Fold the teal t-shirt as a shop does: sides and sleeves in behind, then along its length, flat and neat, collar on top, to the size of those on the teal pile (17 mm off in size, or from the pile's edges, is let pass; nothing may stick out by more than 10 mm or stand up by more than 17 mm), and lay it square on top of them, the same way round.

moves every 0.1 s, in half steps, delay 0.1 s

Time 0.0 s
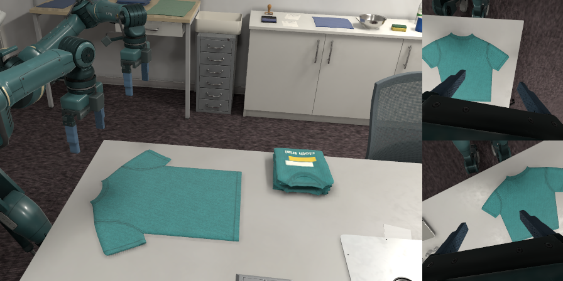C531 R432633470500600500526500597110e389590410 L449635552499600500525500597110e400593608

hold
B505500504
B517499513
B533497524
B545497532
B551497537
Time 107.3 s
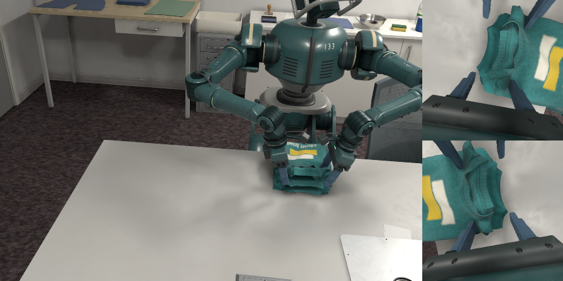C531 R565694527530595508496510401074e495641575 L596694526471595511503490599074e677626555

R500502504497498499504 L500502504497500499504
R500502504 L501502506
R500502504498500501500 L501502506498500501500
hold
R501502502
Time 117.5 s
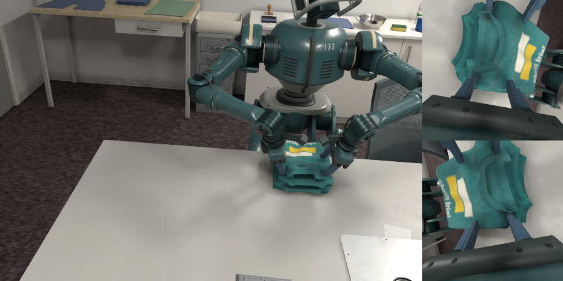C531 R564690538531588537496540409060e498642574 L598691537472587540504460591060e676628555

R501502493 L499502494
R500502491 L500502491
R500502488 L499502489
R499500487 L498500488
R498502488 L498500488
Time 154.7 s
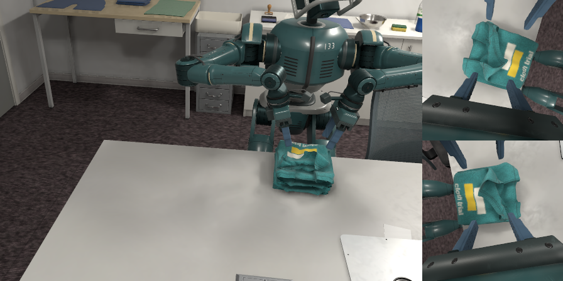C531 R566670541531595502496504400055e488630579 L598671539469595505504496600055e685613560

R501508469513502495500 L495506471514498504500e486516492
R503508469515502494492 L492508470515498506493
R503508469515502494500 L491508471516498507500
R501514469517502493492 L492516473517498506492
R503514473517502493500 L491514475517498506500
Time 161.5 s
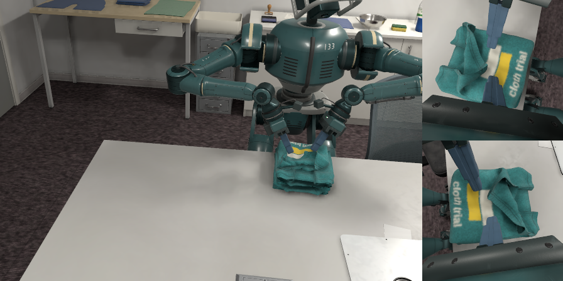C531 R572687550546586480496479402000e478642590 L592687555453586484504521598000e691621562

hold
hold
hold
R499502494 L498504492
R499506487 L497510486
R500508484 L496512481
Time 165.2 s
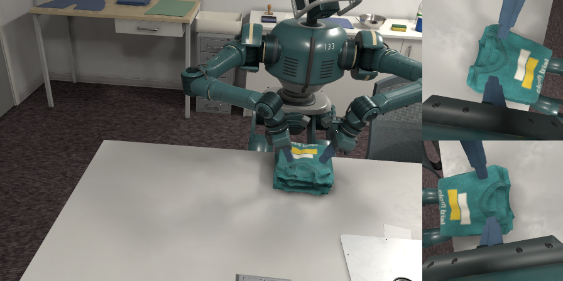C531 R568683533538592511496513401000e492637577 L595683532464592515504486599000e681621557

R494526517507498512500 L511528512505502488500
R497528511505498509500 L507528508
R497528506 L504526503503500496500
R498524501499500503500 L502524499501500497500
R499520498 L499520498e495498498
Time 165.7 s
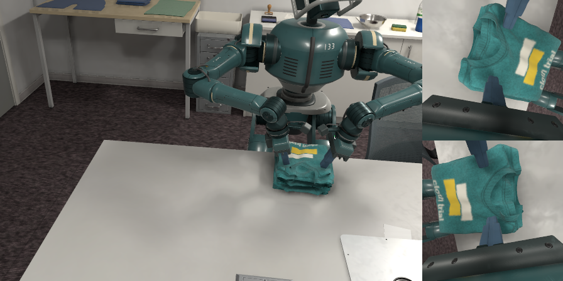C531 R567690536531594516496518402000e493639576 L597691534471594518504482598000e679623556

R500512496e503498498 L499510498e496496500
R500504496 L500502496
R501498493 L501502493
R500500491 L500502491
R499500489 L500500491
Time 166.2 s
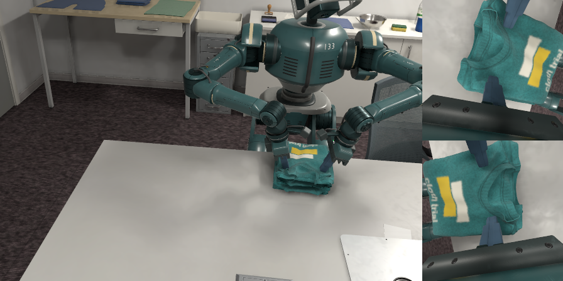C531 R567692535530594515496517402000e494638575 L597693533471594518504482598000e678623556

R499500489 L498500492
R500500488 L498500492
R500500488 L500500491
R499500489 L500500491
R499500489 L500500491
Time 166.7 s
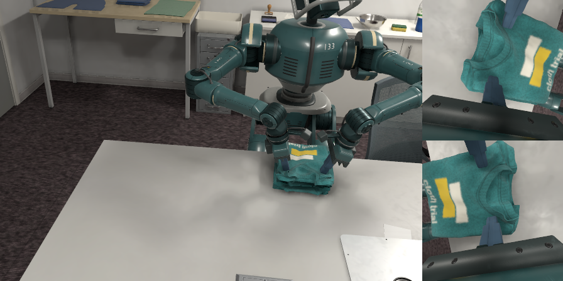C531 R566692532530594515496517402000e495638574 L596693531471594518504482598000e677623555

R500500491 L499500494
R499502494 L500500496
hold
hold
R502500499
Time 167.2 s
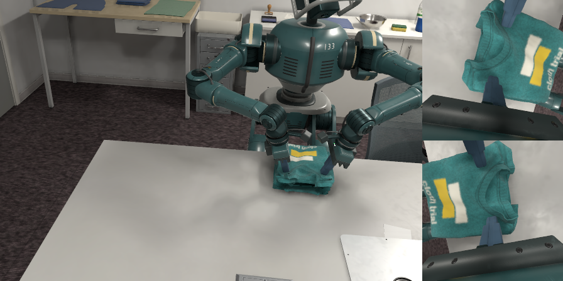C531 R566692531530594515496517402000e496638574 L596692530471594518504482598000e677624555

hold
R500498500
R498490501498502501500 L500490500497502499500
R498480501 L501480502497504499500
R500474504496502500500 L502474503496502500500
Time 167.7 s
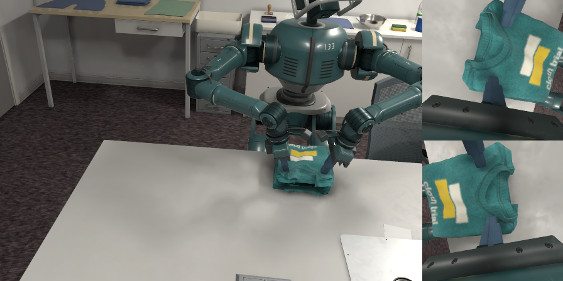C531 R566689531530594514495516401000e495637574 L596690530472594517505484598000e677622555

R499472507496502500500 L503472505496500500500
R499472514494500501500 L502472512494500501500
R501476522493500499500 L503476521493500499500
R502480533491500500500 L503480530491500500500
R500484541491500500500 L504484539491500500500
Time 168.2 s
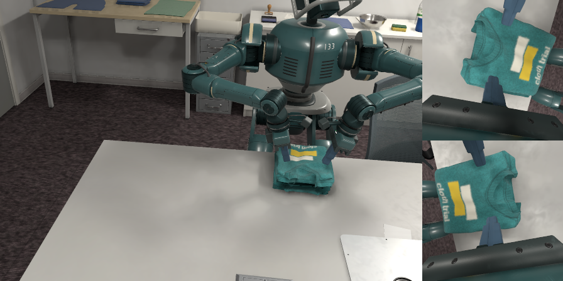C531 R566683536530595507494509401000e491634577 L597683534471595511506490599000e681618557

R502488549491500500500 L506488547491500500500
R503490554491500500500 L505490550489500501500
R505492557491500500500 L507494553488500500500
R505496557491500500500 L505496554491500500500e514478513
R503500554493500499500 L503500551493500499500e512484509
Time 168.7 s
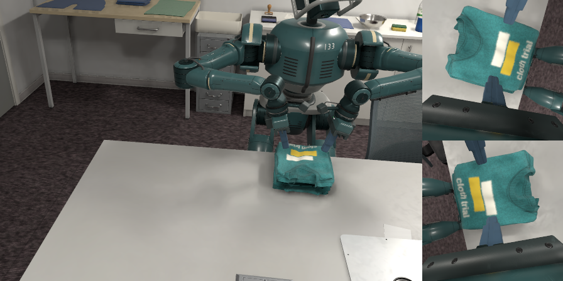C531 R567680550529596498494500400000e484633583 L599681548471596502505500600000e687613561

R502504549493500499500 L505504545493500499500e508492507
R501512543496498500500 L504512539494502501500e505498504
R502520536496498500500 L502520533494502501500
R501528527496500500500 L502528524496500500500
R502532520 L501532518
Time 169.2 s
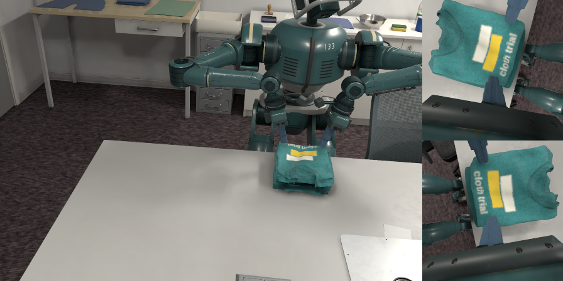C531 R568684561529595492494494400000e480635586 L600685558470595496506506600000e689612562

R502534512498500501500 L500534512
R501532506 L501532506500500500500
R500528504 L501528502
R501524502 L501524502
R499514503 L499514503
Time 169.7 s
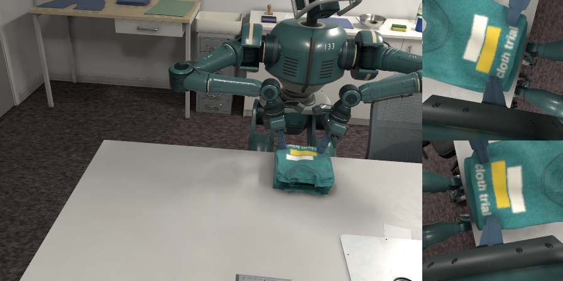C531 R568692563528596492494493400000e480639587 L600693560470595496506507600000e688617561

R500504504 L500506504
R501502506 L502504508
R500502509 L502504508
R500502512 L501506511
R500502512 L502506512
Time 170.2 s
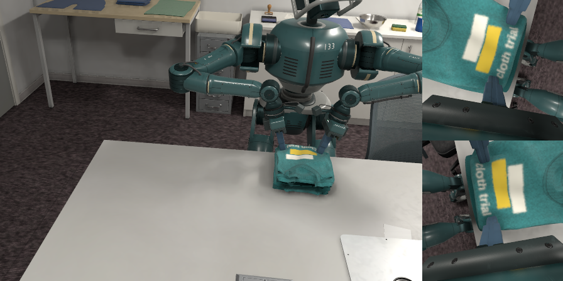C531 R568693565528595491494493400000e480639587 L600693562470595495506507600000e688617561

R500502509 L502504512
R500502509 L501504511
R500502509 L500504509
R499502507 L502504508
L501504506
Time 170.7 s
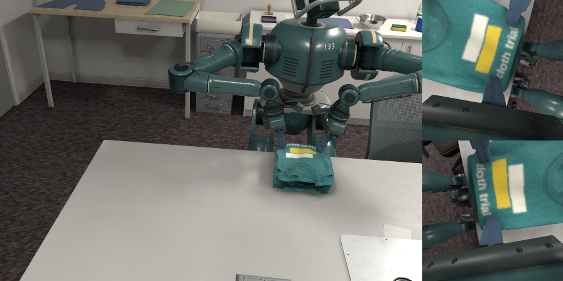C531 R569693567528595491495493400000e480639588 L600693564470595495506507600000e688617561

hold
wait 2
R500500500502500499500 L501502502
R500498496 L502500499
R499498494504500500500 L500498496503500498500
R499498494504500500500 L499498494504500500500
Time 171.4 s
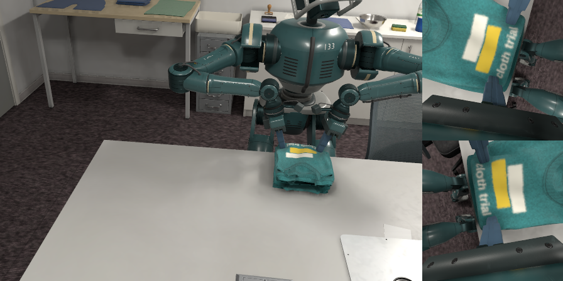C531 R568692566529595493495494400000e480639588 L600693564470595496506506600000e688617561

R500498491 L500498491504500500500
R499498489503500501500 L500498491504500500500
R499498489504500500500 L500500491504500500500e500494500
R500500488504500500500 L499500489
R501500490 L499500489503500498500
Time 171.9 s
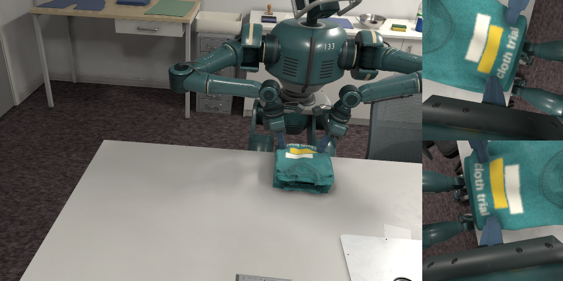C531 R568692564529596496495498400000e481639587 L600692561470596500506502600000e688616561

R500500491503500501500 L500500488504500500500
R500500491504500500500e504494495 L500502491
R500500491e503494496 L500502491503500501500
R498502492502500499500e502498499 L500500491503500498500
R499500494 L501498493
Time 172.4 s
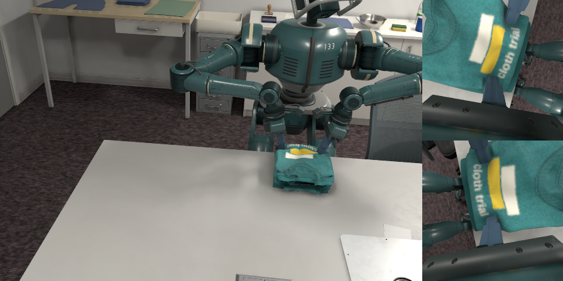C531 R568692561529596499495501400000e481638586 L600692559471596503506499600000e687617560

R500494496 L498494497498500501500
R502488499496500500500 L499490498497500502500
R500482500494500501500 L501482502494500501500
R499480503491500500500 L500480504491500500500
R499480507491500500500 L499480507488500500500
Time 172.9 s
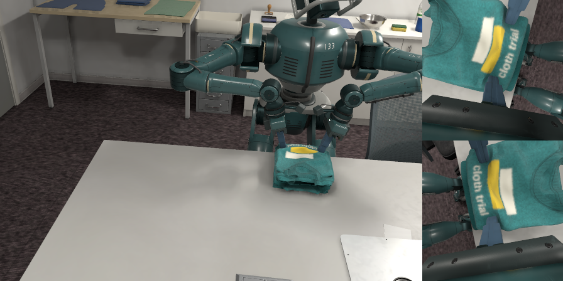C531 R568688561529596495495496400000e481636586 L600689559470596499506503600000e688615561

R500480512491500500514 L500480509489500501514
R501482513489500501500 L501480513489500501500
R502484515489500501527 L501484518491500500525
R501486518491500500500 L501488518491500500500
R500488521493500499523 L501490518491500500521
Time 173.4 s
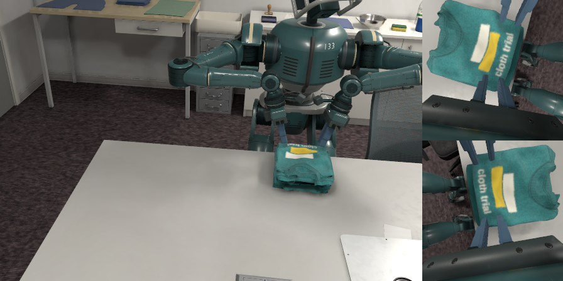C531 R568683565528595486495487401028e479634587 L600684562470595490506513599028e689611562

R501492518493500499500 L501492518493500499500
R502494515493500499500 L501494518495500498500
R500498509 L501496511496500500500
hold
R500500500
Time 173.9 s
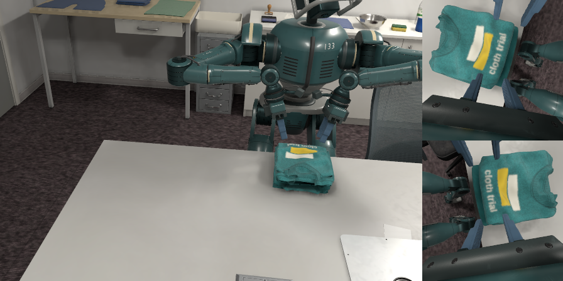C531 R568682568529594481494482402042e479634588 L600682566470594485506518598042e688610562

hold
R500500500 L500502500
R501506502 L500506500e496496500
R500512504 L499512503
R500516504 L500516504
R500520504 L501520506
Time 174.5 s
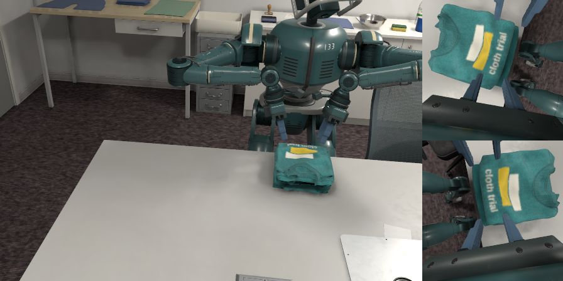C531 R568684569529594482495482402042e479635588 L600684566470594485506518598042e688610562

R501522506 L500522504
R501522506 L498524505
R500522504 L500522504
R500522504e498502501 L501520506
R500518504e498502501 L501518506
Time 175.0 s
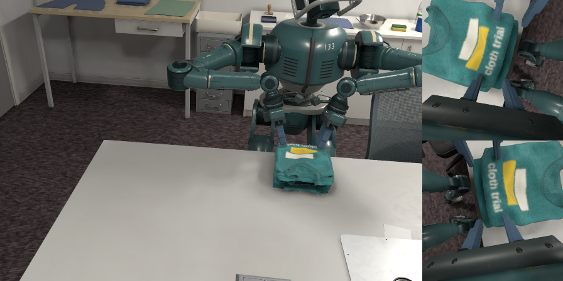C531 R569690570529594482495482402042e479638589 L600690567470594485506518598042e687614560

R499512503 L499514503
R499508498 L499508498
R501504493 L501504493
R500502491 L500502488
R499500489500500500496 L499500487500500500496
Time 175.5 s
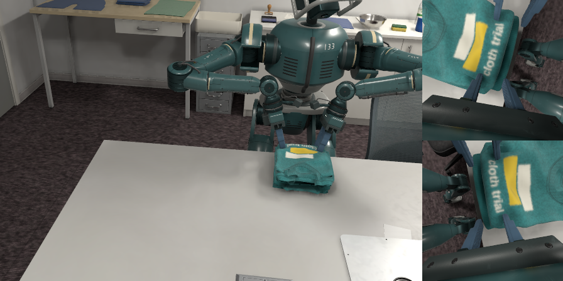C531 R569692569528594482495482402042e479639589 L600693567470594485506518598042e686616560

R499500487 L499498487
R499498487500500500493 L499498487500500500493
R499498487 L499500489
R500498488500500500492 L499500489500500500492
R500498491 L500498491
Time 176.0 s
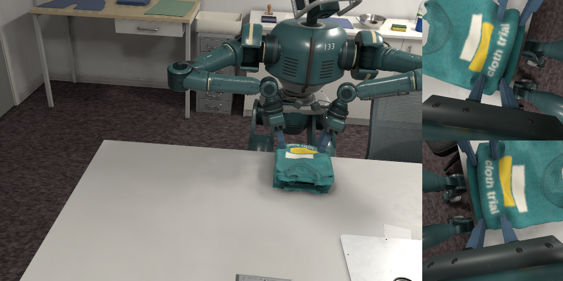C531 R568692566528594482495483402027e479638588 L600693564470594485506518598026e687616560

R500500491500500500493 L500498491500500500493
R500500491 L500500491
R501500493500500500493 L500500491500500500494
R501498493 L501498493
R500498491500500500495 L501498493500500500495
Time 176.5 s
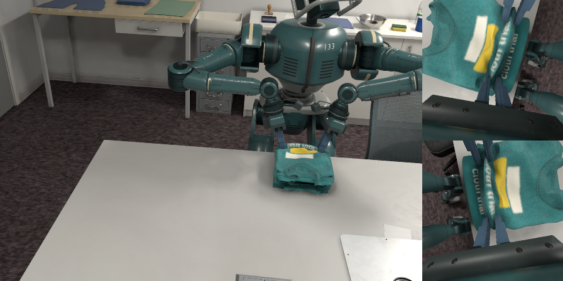C531 R568692564529594482495483402010e479638588 L600692562470594485506517598011e687615561

R498500492500500500495 L499500494500500500495
L500500496
R497500499 L499500498
R498500501 L500500500
R499500503 L500500504e493492499
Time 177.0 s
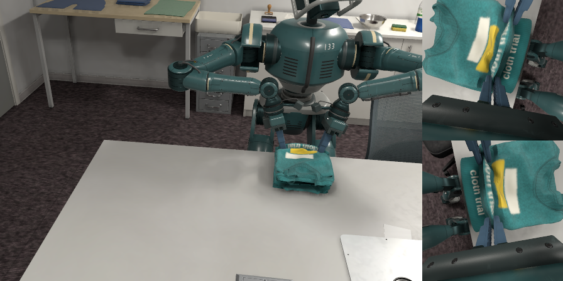C531 R568691563529594482495483402007e479638588 L600692561470594485506518598006e687615561

R498500505 L501500506
R500502509 L499500507
R500502509 L500498509
R500500512 L501498511
R500498512 L501498511
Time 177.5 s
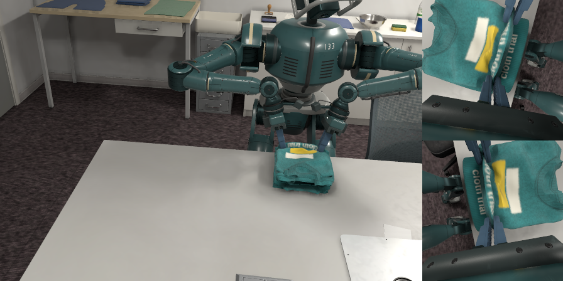C531 R568691565529594482495483402007e479638588 L600691563470594485506517598006e687614561

R501498511 L500498512
R501498511 L500498512
R500498512 L501500511
R500498512 L501500511
R500500509 L500498509
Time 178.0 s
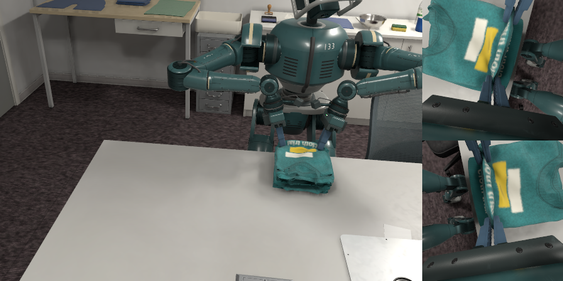C531 R568690568529594482495482402007e479638589 L600691565470594485506518598006e687614561

R501500506 L501498506
hold
R501500502
hold
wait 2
R499500503503500501500 L499500503502500499500
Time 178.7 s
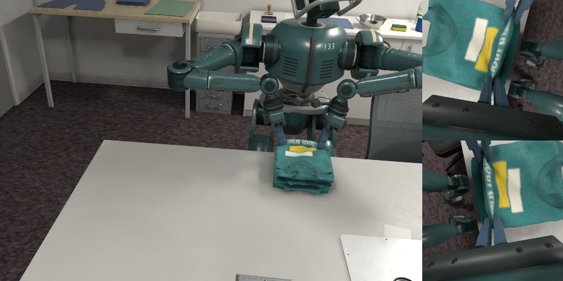C531 R569690569529594482495483402007e479638589 L600691566470594485506518598006e687614561

R500500504 L500500504504500500500
R501500506504500500500 L499500507506500499500
R500500509506500499500 L500502509506500499500
R500500509507500501500 L500502509506500499500
R500500509507500501500 L500500509507500501500
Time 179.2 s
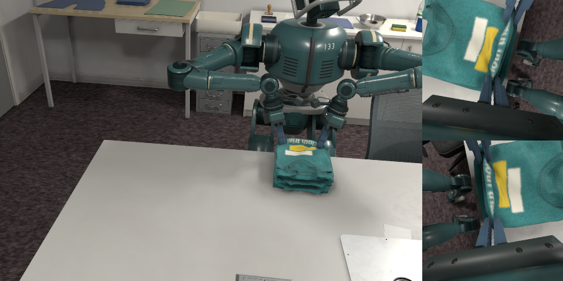C531 R569690571528595486495487401007e479638588 L600691568470595490506513599006e687614561

R500500509506500499500 L500500509507500501500
R499500507506500499500 L500500509506500499500
R501500506504500500500 L502500508504500500500
R501502506505500502511 L501500506504500500512
R499502507512500500500 L500502509511500499500
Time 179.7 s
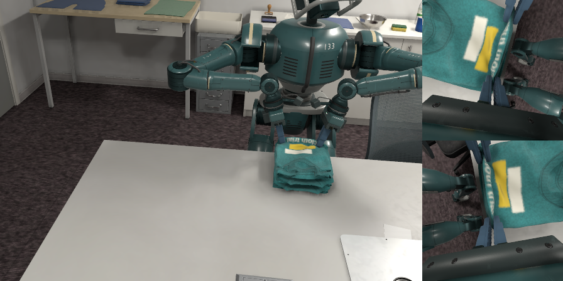C531 R569690573529595491495493400014e479638588 L601691570470595495506507600006e687614561

R499500507515500498516 L500500509515500498524
R500496512 L500496509512500500500
R501492513503500501514 L501494513504500500515
R501486513 L501488513500500500500
R501482511 L501482511
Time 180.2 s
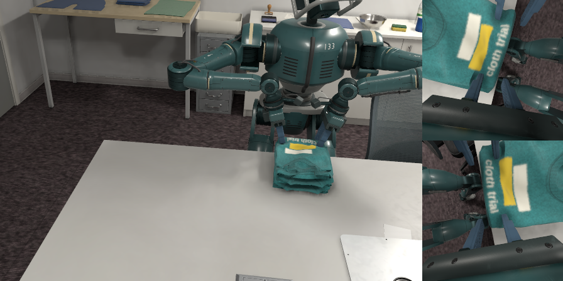C531 R569689576529596498494500400040e479637588 L601689574471596502506500600040e688614561

R500480504502500499500 L500480504e500482504
R499478498 L499478498503500501500
R499478489503500501500 L498476492
R499476482503500501500 L499476482503500501500
R499476473504500500500 L499476473503500498500
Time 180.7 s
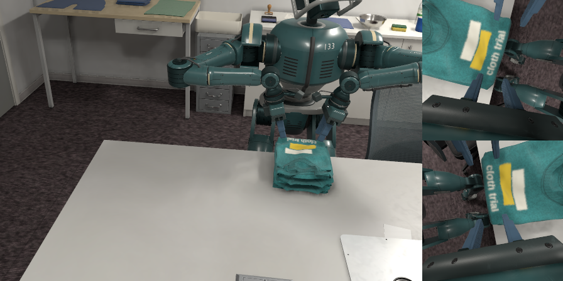C531 R569682575529596500494502400040e479634587 L601683572470595503506498600040e689611563

R498478464e505482493 L497476465503500498500
R498480451504500500500 L495478455504500500500
R497482442 L496482445504500500500
R498484435504500500500 L493486435504500500500
R496488431504500500503 L494490432504500500503
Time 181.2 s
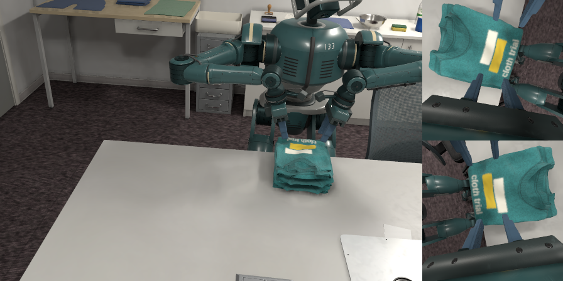C531 R568677561530595504495506400040e482631584 L599678559471596507506494600040e689611562

R496494427 L495494430504500500500
R496498427503500501500 L495498430504500500500e480504488
R497502433504500500500 L493502435504500500500
R497504437 L494504439504500500500
R497508449503500501500 L496506452
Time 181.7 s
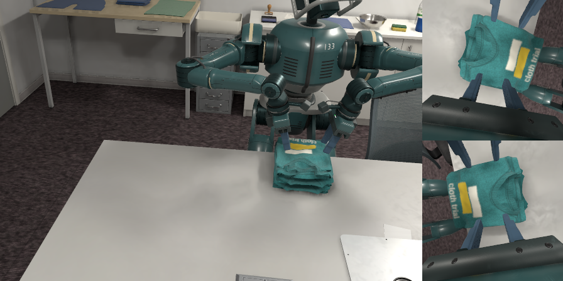C531 R567677542530595508495510401043e488632579 L598678540472595512506489599043e683613559

R498508460504500500500 L498506460503500501500
R498508471 L497508470
R497508479502502499500 L497510479502500499500
R499510487 L499508489502500499500
R501508493501500502500 L501508493
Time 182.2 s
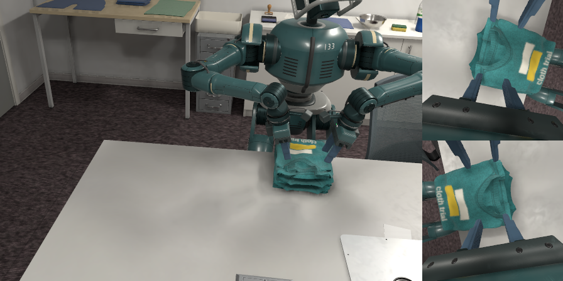C531 R566679535530595511494513401043e492633576 L597680533472595515506486599043e680616557

hold
R500502500500500500500 L500502500500498500500
hold
L500500500500500500500
hold
R500506500496500500500 L499506498496500500500
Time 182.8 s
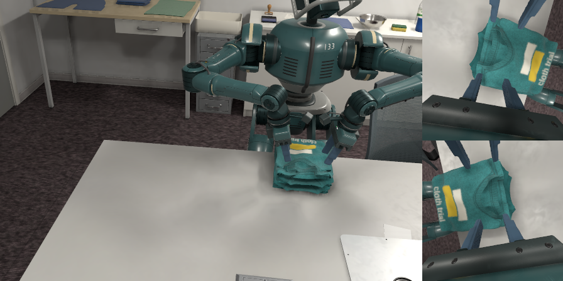C531 R566680534530595511494514401043e492633576 L597680533472595515506486599043e680616557

R499514498493500499500 L499514498491500500500
R499520498488500500500 L501520497489500501500
R499524498487500501500 L501524497487500501500
R501526497485500502500 L503526496486500499500
R501526497485500502500 L500526496485500502500
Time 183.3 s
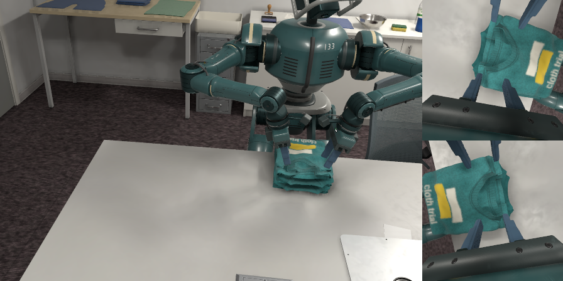C531 R566684534529596502494504400043e490635578 L597685532471596506506496600043e681617557

R499524498484500500500e489500509 L500526496485500502500
R500522500486500499500e489502509 L501522497485500502500e503498501
R500518500488500500500 L501518497487500501500e501492502
R502516499491500500500 L501516497491500500497e500498500
R500510496494500501500 L500510496496500500509
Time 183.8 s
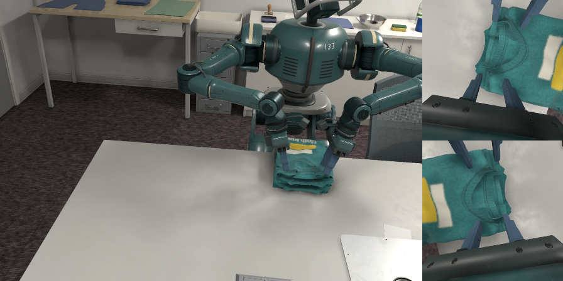C531 R566691534529595490494491401043e488637580 L597691531470595493506509599043e682617558

R499504494497500499497 L500502496
R500502491500500500509 L499500494
R500500491 L498500492
R500498488 L499500489
R499498487 L500500488
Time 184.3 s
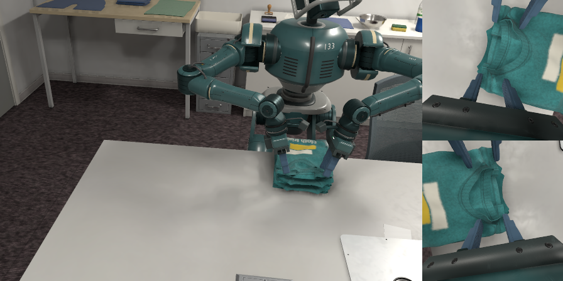C531 R566691532528595489495490401043e488637579 L597692530470595492506510599042e681618557

R499500489 L501500490
R500500491 L500500491
R500500491 L500500491
R501500493 L499502494
hold
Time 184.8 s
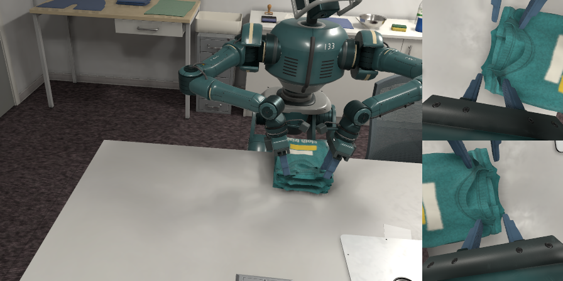C531 R566691529528595489494490401043e489637578 L597692527470595492506510599042e681618557

hold
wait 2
R500502500500500500492 L500500500500500500492
R499502503 L501500502
R498502505502500499490 L500500504500500500490
R499502507 L501502506502500499500
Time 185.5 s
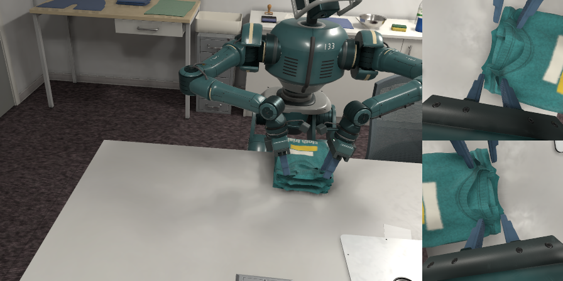C531 R566691529529595489495490401030e489637579 L597692527470595492506510599030e681618557

R500502509503500501492 L500502509503500501492
R500502509504500500500 L500502509504500500500
R502500508504500500493 L499502507504500500493
R499500507504500500500 L499502507504500500500
R499502507504500500496 L502500508504500500495
